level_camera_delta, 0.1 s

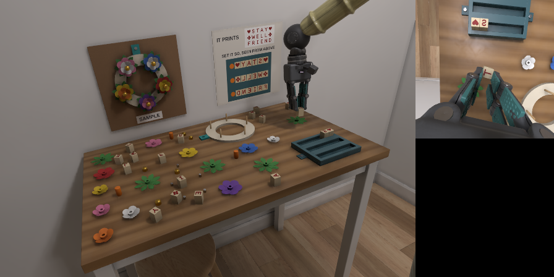R 298 363 903, 3 99 -17, -99 0 -17, 19. Base. Camera 1235, -4 46 89, 100 9 0

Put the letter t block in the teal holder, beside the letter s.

R502500467500455500492 B500500500
